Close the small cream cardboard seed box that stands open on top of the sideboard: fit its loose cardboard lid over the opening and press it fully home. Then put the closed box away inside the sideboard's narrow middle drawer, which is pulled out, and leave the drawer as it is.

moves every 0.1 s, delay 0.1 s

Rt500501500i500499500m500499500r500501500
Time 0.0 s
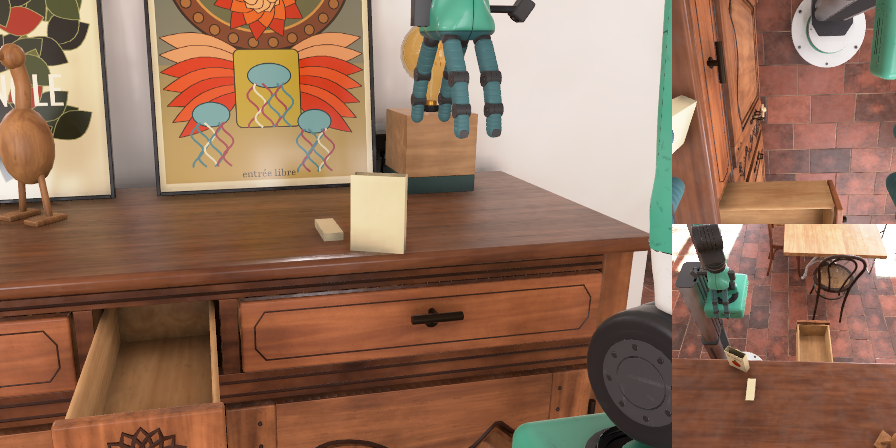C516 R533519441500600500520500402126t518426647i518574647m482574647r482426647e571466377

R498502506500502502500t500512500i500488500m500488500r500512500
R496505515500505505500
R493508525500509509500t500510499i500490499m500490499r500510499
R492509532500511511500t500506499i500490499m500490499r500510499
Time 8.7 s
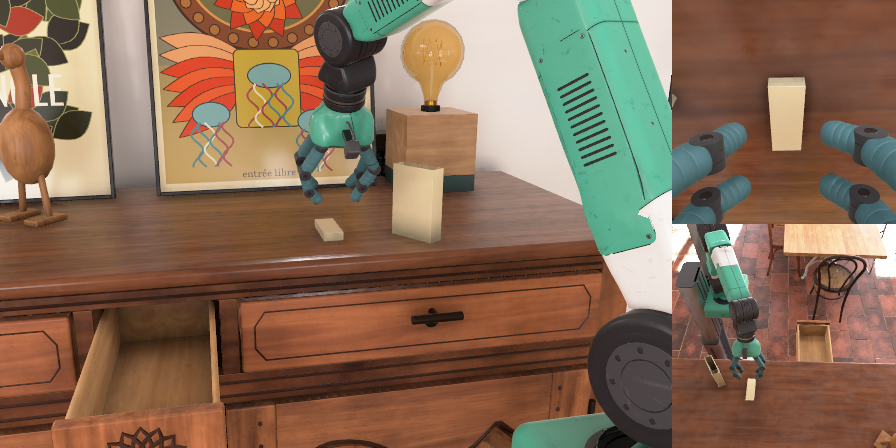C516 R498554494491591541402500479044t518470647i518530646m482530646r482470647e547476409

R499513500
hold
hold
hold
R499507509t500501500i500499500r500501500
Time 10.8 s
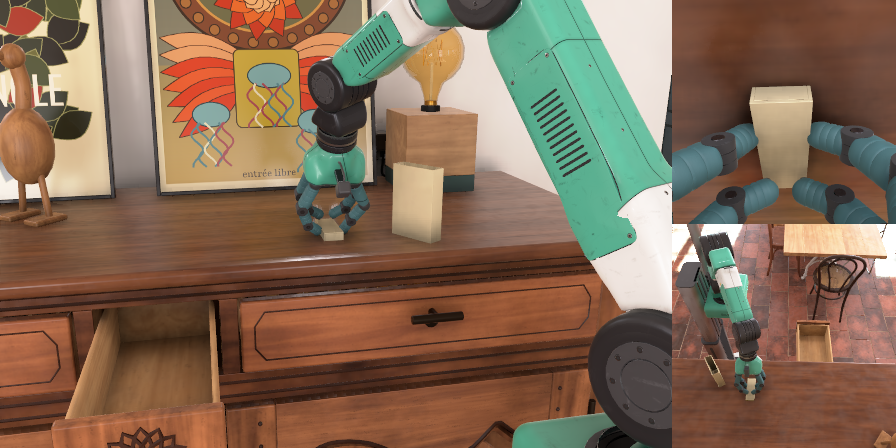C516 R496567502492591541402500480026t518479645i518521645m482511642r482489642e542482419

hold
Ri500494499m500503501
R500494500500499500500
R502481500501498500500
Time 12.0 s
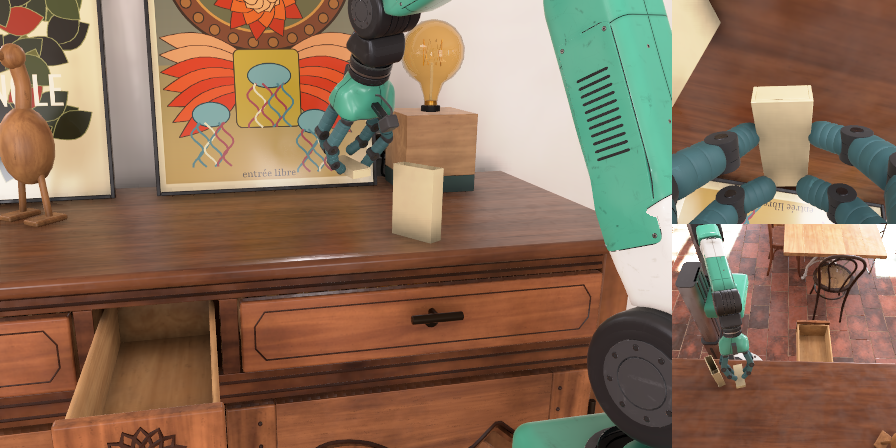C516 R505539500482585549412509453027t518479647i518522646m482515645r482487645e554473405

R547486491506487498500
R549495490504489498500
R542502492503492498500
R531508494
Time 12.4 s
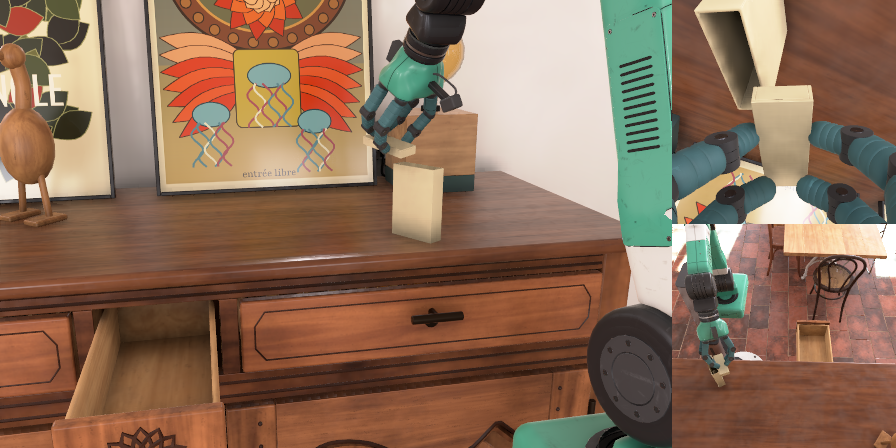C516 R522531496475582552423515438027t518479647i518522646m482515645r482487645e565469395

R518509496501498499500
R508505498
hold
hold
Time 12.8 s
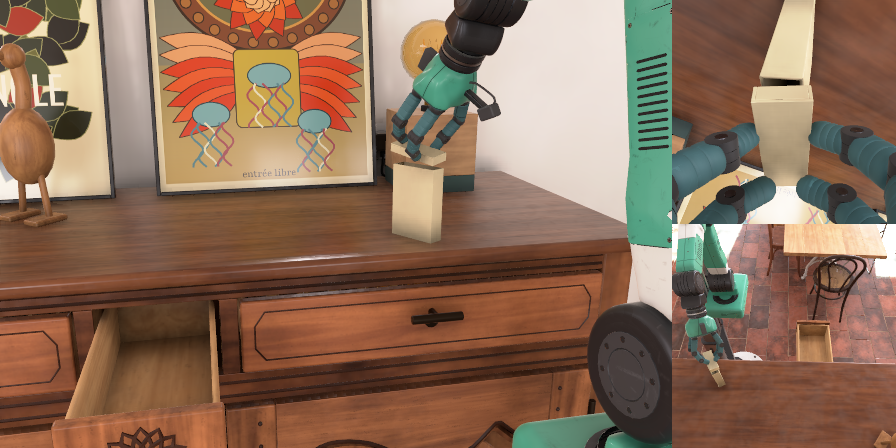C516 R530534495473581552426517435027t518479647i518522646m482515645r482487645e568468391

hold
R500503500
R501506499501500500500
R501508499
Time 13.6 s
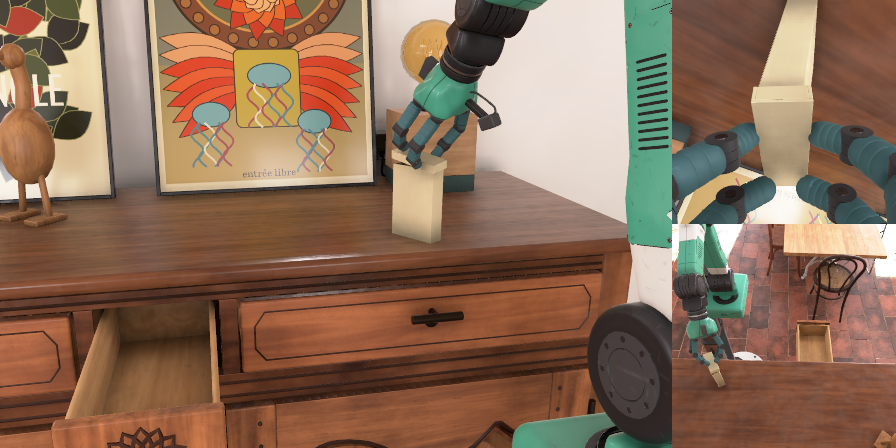C516 R531537495473581553426518435027t518479647i518522646m482515645r482487645e568468391

R502502504493499506500
R502502504490499508500
R501503503489498507500
R499503503491498502500
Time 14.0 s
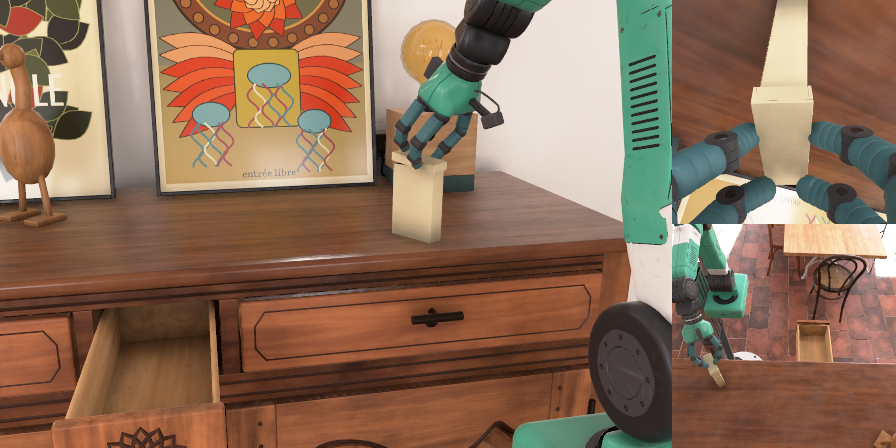C516 R531538496466583544426506433027t518479647i518522646m482515645r482487645e568469395

R498503502492499497500
R497503501493500494500
R498503501494500494500
hold
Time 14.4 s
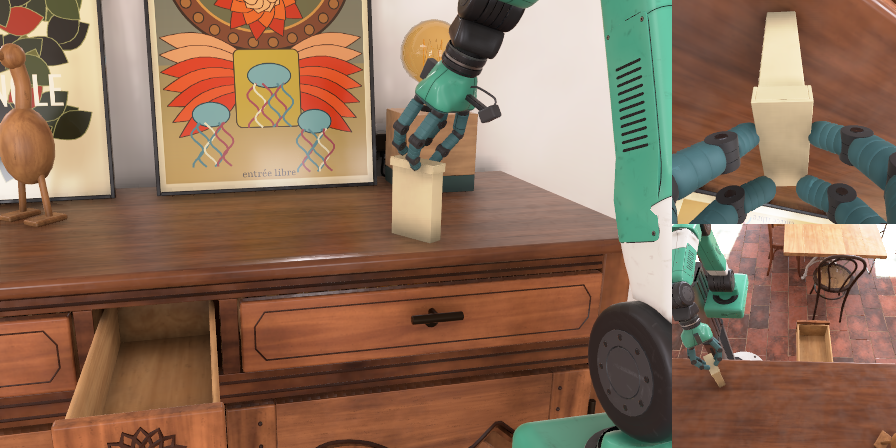C516 R530539496469589534427501432027t518479647i518522646m482515645r482487645e567470402

R500501500
hold
hold
hold
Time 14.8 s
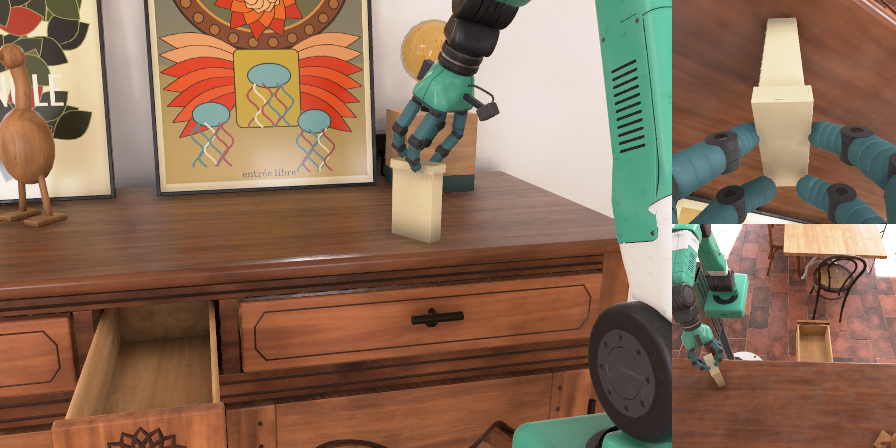C516 R530539496471590533427501432027t518479647i518522646m482515645r482487645e566471403

R500504501498500499500
R500508501497500498500
R500511501497500499500
R500512500t500506498m500499500
R500513500t500508497i500490498m500497499r500502499
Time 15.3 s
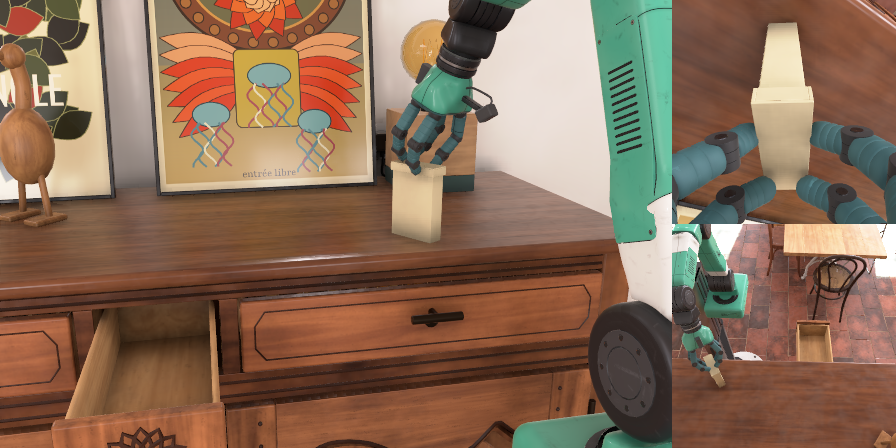C516 R531541497472591530427500432027t518479647i518522646m482515645r482487645e565471405

R500513500t500509497i500488497m500495498r500504498
R500513500t500510497i500487496m500494498r500506498
R499512500t501511497i500485496m500493498r500506498
R499507500t501512496i500483495m500492498r500506498
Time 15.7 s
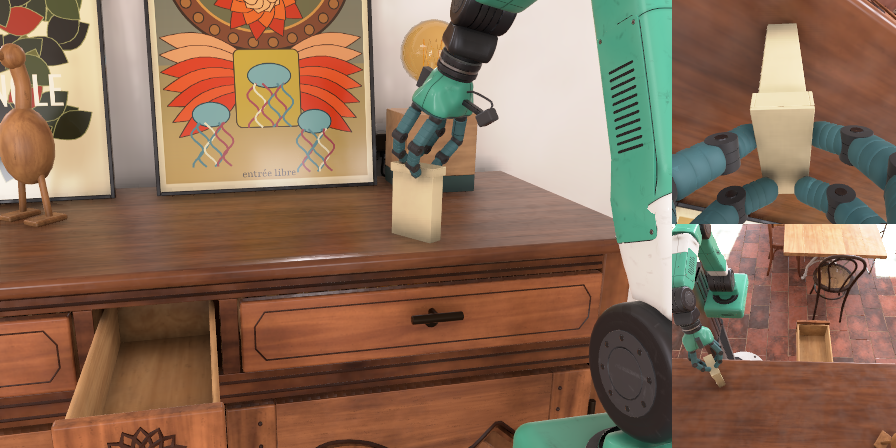C516 R531542497471591531427500432026t518480646i518521646m482513643r482489643e565471405

R500501500i500484495
R500496500m500497499
R500492499
R501487497t500510497i500486496m500501501r500499501
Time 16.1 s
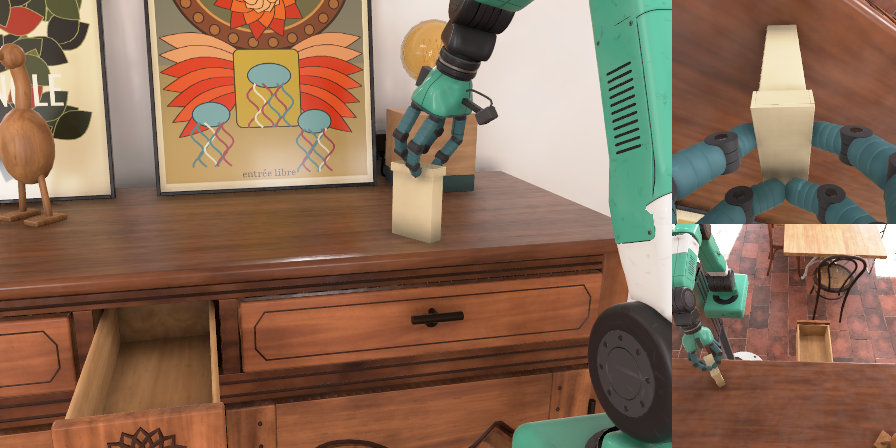C516 R531542497472591530427500432026t518480646i518521646m482507642r482493642e565472405

R501486495t500506498i500491497m500506502r500494502
R501491496t500505499i500492499m500507503r500493503
Ri500492498m500506502
Rr500497501
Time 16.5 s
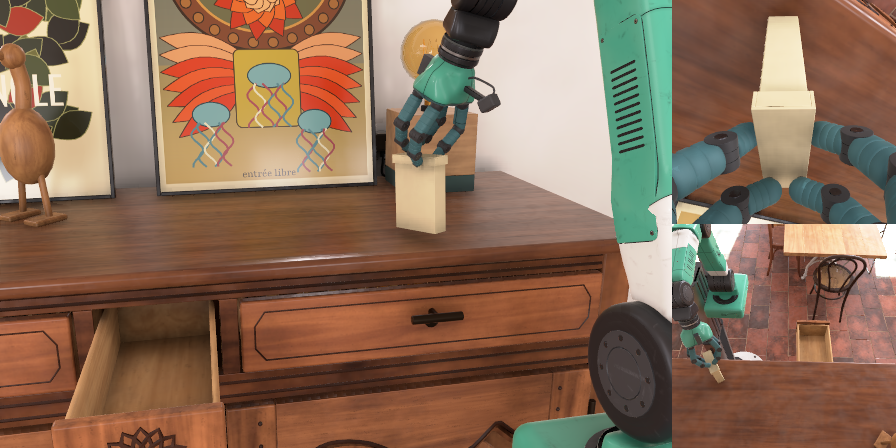C516 R531537495472591530427500432027t519479646i518522646m482512644r482489644e566471403

R500500500r500499500
hold
R493497495500501499500
R481492486499503499500
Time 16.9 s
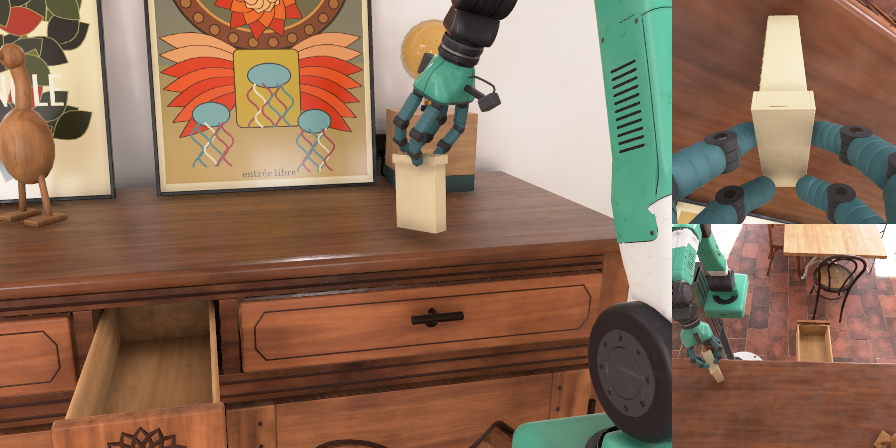C516 R531537495472591530427500432027t519479647i518522646m482515645r482486645e566471403

R467488476498505499500
R457488469497506498500
R453491466496508498500
R451496465495509498500t500507498i501490497m500498499r500502499
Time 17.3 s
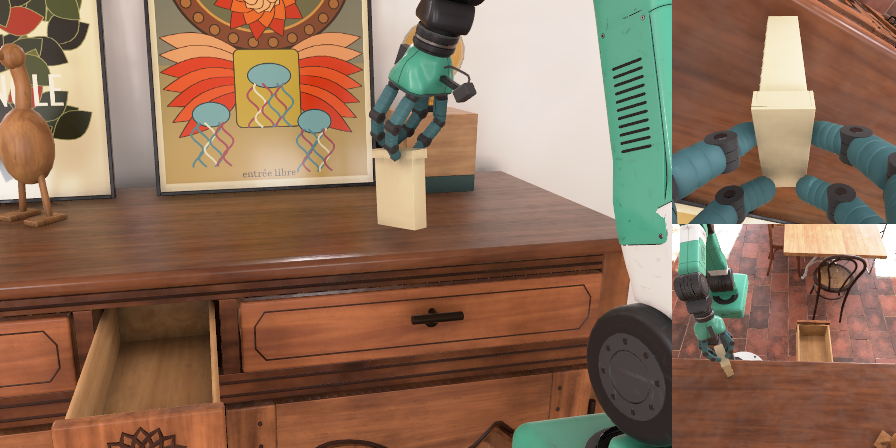C516 R520533487475592529423500436027t519479647i518522646m482515645r482486645e563470399

R451498465495510498500t500508497i501488496m500496498r500504498
R450500465495510498500t500509497i501487496m500495498r500505498
R450501465495511498500t500510496i501485495m500495498r500505498
R451501465495511498500t500511496i501483494m500495498r500505498
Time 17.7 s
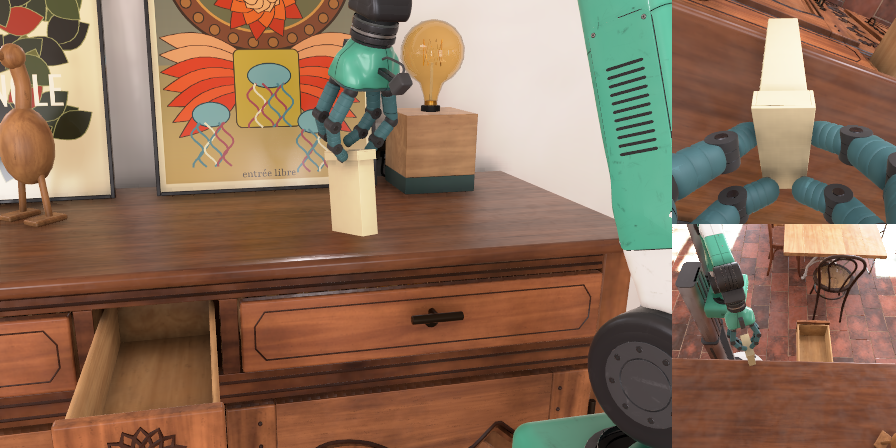C516 R501532473482595526415499447026t519479647i518522646m482512643r482490643e557470396

R451500465494511498500t500512496i501483494m500496499
R451501465494510498500i502482494
R450502465494510498500i502483494
R450504465494510498500i502482493
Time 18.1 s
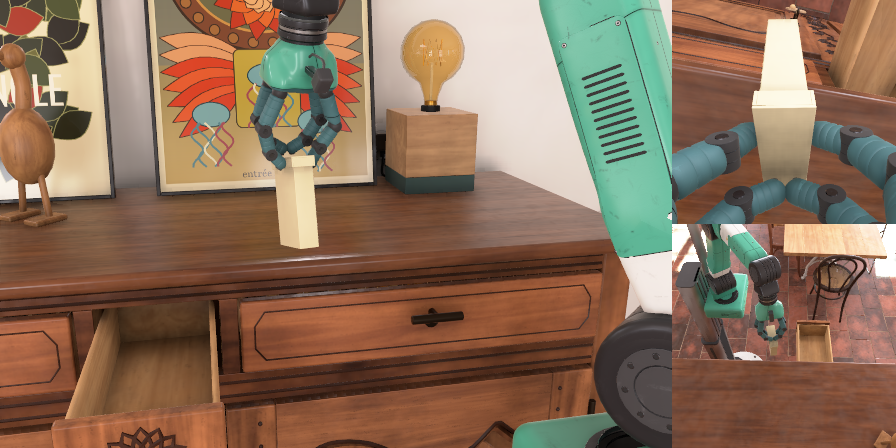C516 R482533459489597522408499460026t519480646i518521646m482508642r482493642e546473397

R452509466492510497500i502483494
R454517468490509497500i502483494
R457527472488508496500i502483494
R462537475485506496500i502483494
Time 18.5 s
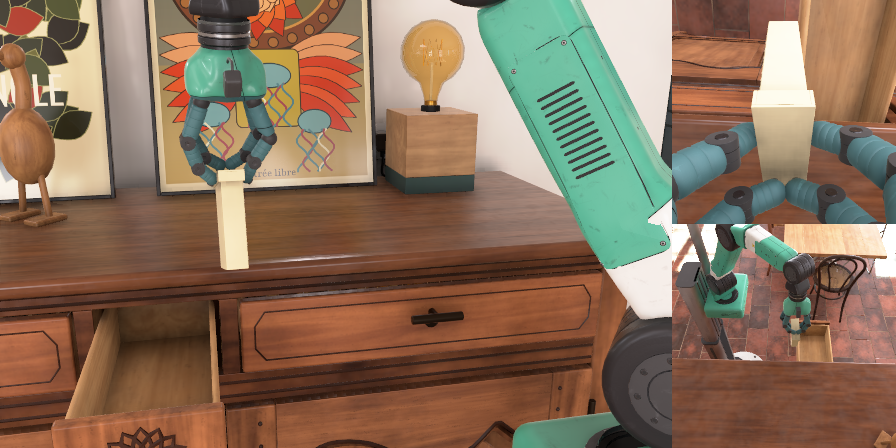C516 R463536445496599513404500473026t519480646i518521646m482507642r482493642e531479399

R469545480483504496500i502483494
R475551485482502497500i502483494
R480554488482501497500i502483494
R483556490482500497500i502483494
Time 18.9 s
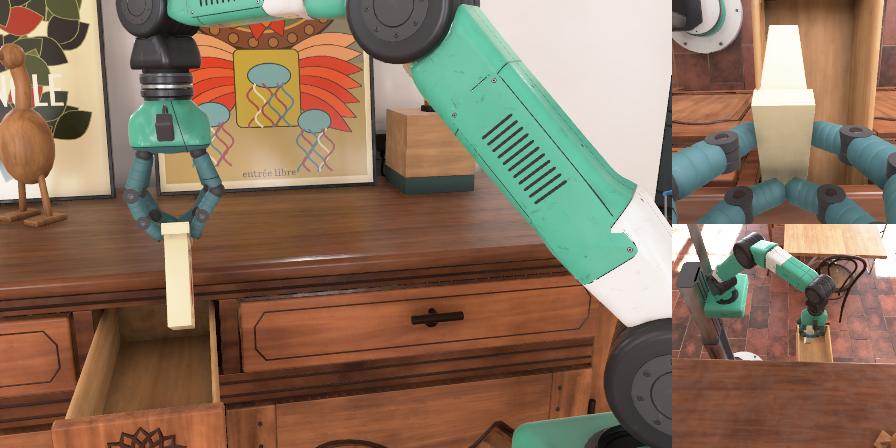C516 R450553436502600492402500480026t519480647i518521646m482507642r482493642e515491406

R484557491482500497500i502483494
R484557493482500497500t499510497i502485495m500501500r500499501
R486549501487500498500t499506498i503490497m500506502r500495502
R489536513495500499500t500505499i503492498m500507503r500493503
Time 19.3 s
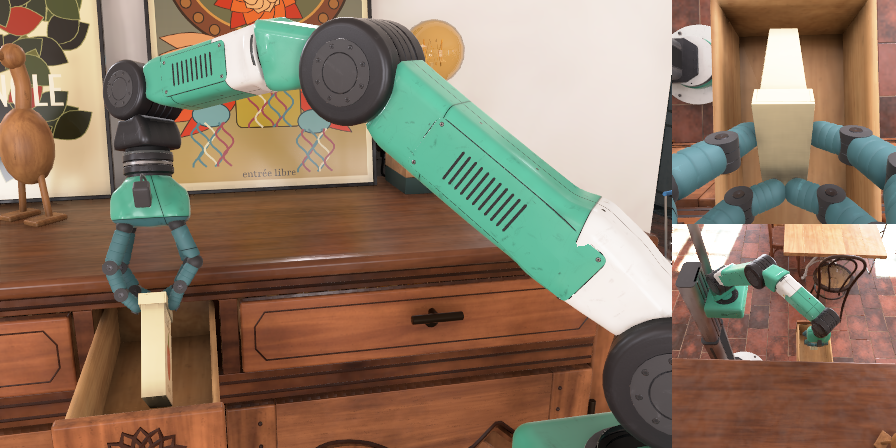C516 R443575432507594468402500480026t518479647i518521646m482508642r482493642e504507414

R492523522505500501500i503492498m500506502
R494515524514500503500i503492498
R496513518519500505500t500506498i503491497m500501500r500500499
R499517508521500505500t500508497i503489497m500498499r500502499
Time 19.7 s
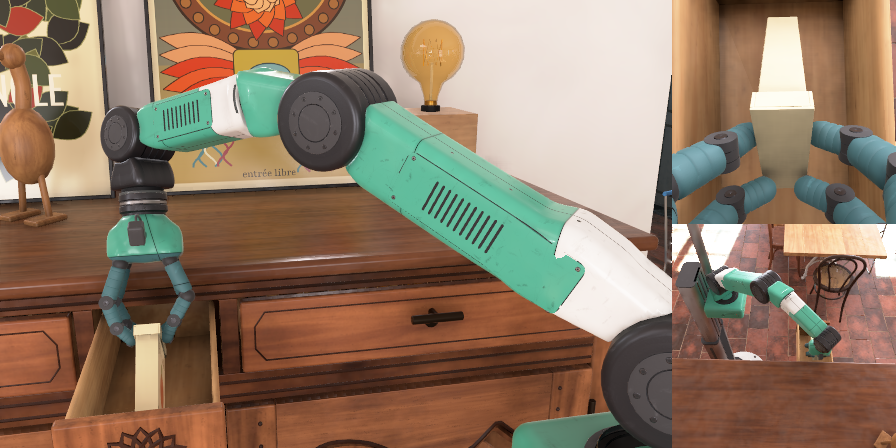C516 R439586439506595471402500480027t518479647i518521646m482514644r482487645e500516419

R500520501521500504500t500509497i503488496m500496499r500504499
R500520499521500504500t500510496i503486495m500495498r500505498
R500518499518500504500i503484495m500494498r500505498
R500515499513500503500t500509497i503487496m500498499r500502499
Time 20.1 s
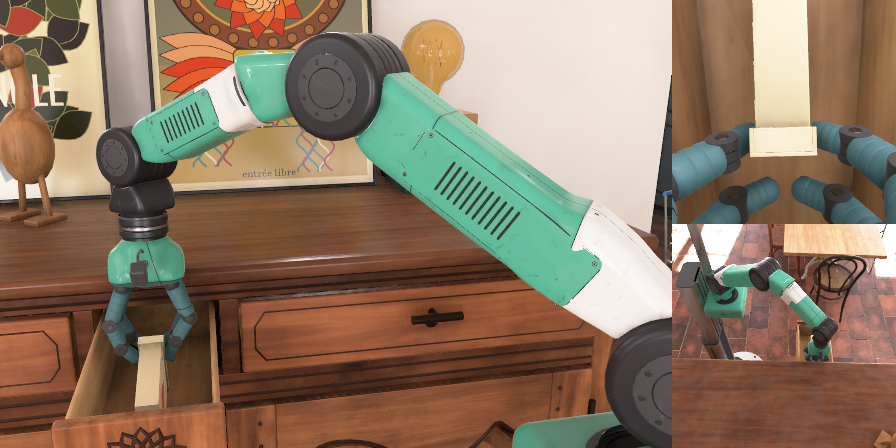C516 R439594442501600498402500480025t518480646i518521646m482511643r482490643e502507411

R500511499508500502500t500507498i503489497m500501501r500499501
Rt500506498i503491497m500504501r500496501
R500501500t500505499i503493498m500505502r500495502
Rt500506498i503491497m500502501r500498501
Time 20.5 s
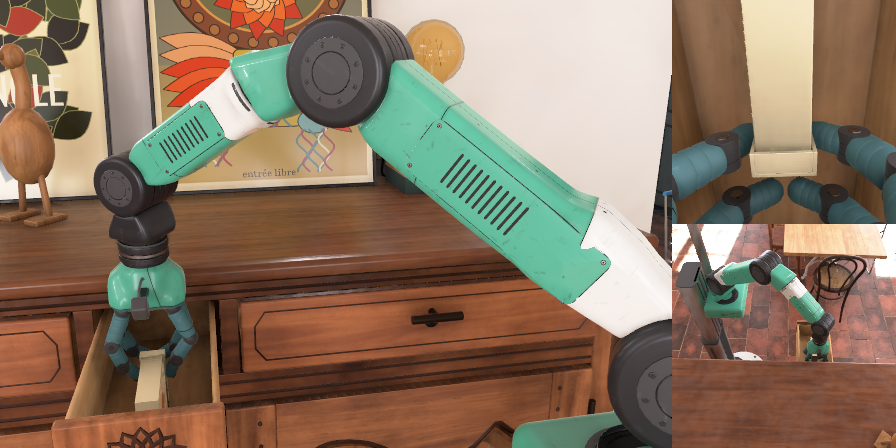C516 R439598442497599510402500480025t518480646i518520646m482510643r482491643e503504407

Rt500505499i503493498m500503501r500497501
Rt500504499i502493498m500501500r500499500
Rt500502500i501497500m500500499r500500499
Rt500499500i500501500m500500499r500500499
Rt500497500i500503500m500503500r500497500
Rt500495500i500505500m500505501r500495501
R500501500t500489499i500512500m500515502r500484502
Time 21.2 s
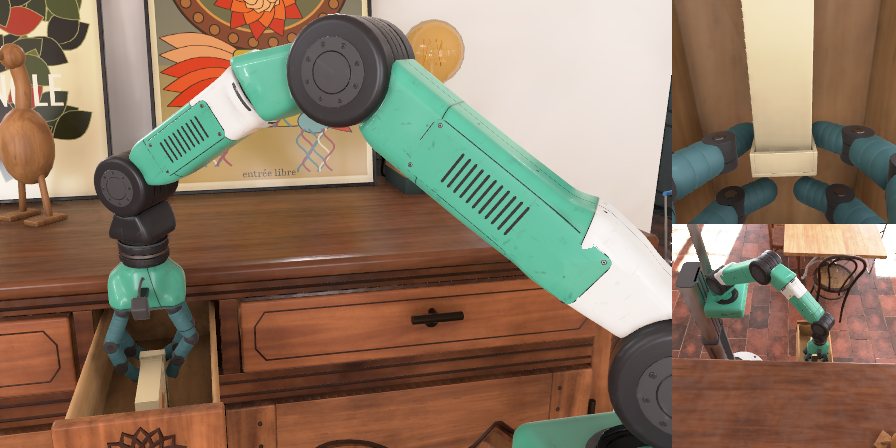C516 R439598442497599510402500480030t518477647i518523646m482514643r482487643e503504407

Rt500492499i500508500m500515502r500485502
Rt500496500i500504500m500512502r500487502
hold
Rm500503501
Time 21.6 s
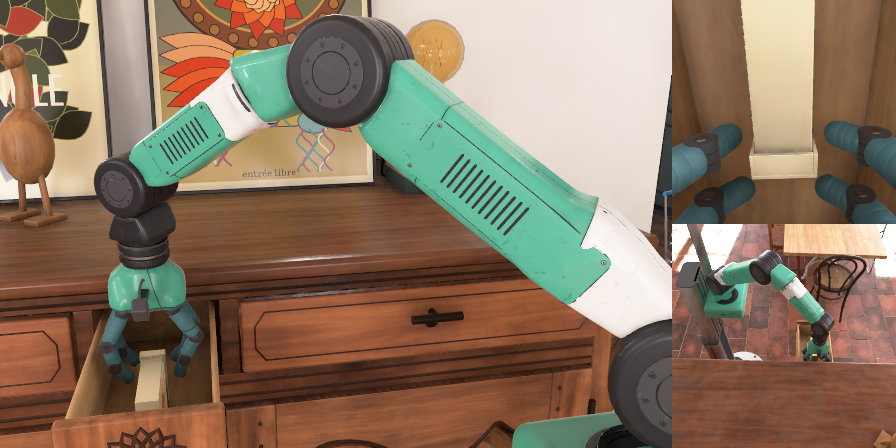C516 R439599442497599510402500480048t518468646i518532646m482529646r482472646e503504407

R500497500
R500485500r500499500
R500470499m500501500
R501456496
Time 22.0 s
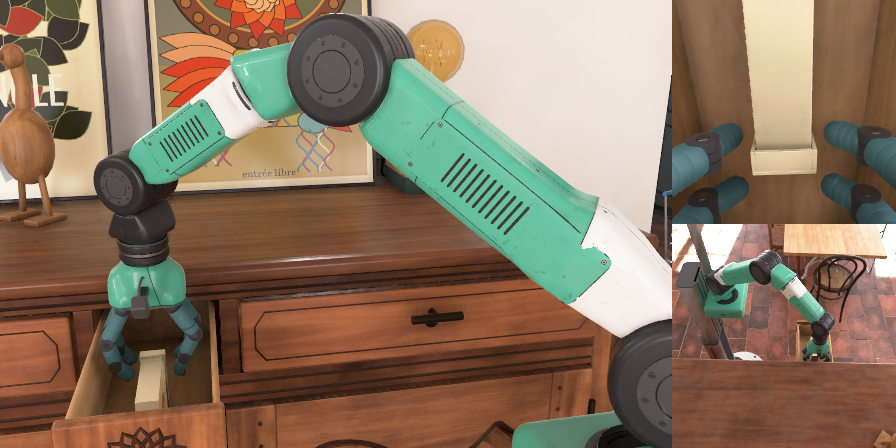C516 R439597442498599510402500480048t518468647i518532646m482531647r482469646e503503407

R502450492
R503447488
R503447485
R503455486
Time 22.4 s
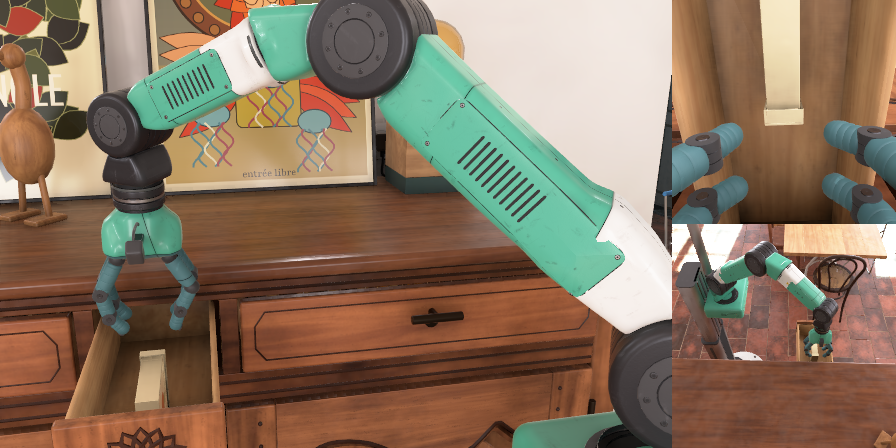C516 R439578439497599510402499480048t518468647i518532646m482532647r482469646e508496403

R502466488
R501482494
R500493498
hold
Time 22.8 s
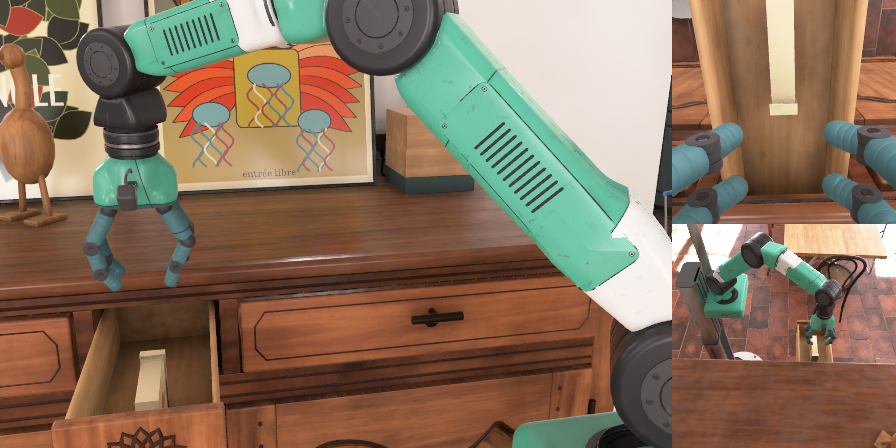C516 R440564435497599511402499480048t518468647i518532646m482532647r482468646e512492400

hold
hold
hold
hold
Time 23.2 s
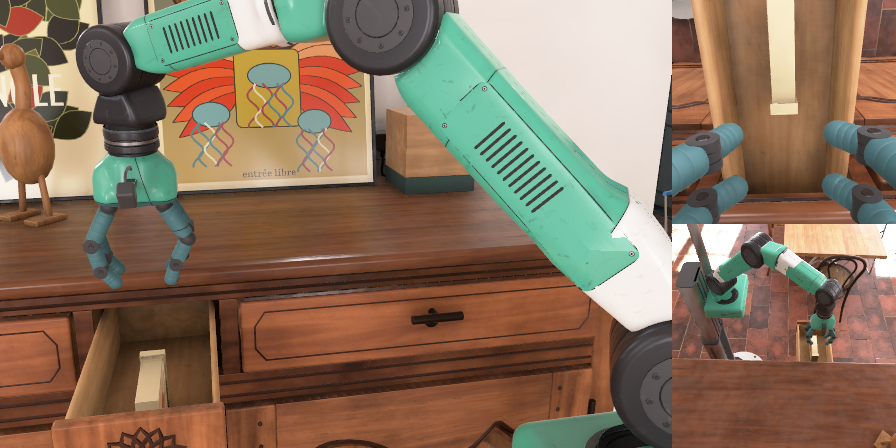C516 R440564435497599510402500480048t518468647i518532646m482532647r482468646e512492400

hold
hold
hold
hold
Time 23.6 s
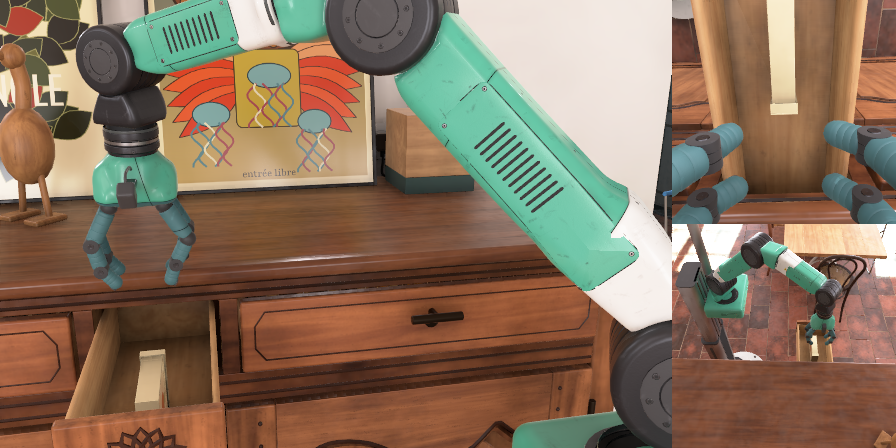C516 R440564435497599510402500480048t518468647i518532646m482532647r482468646e511492400

done
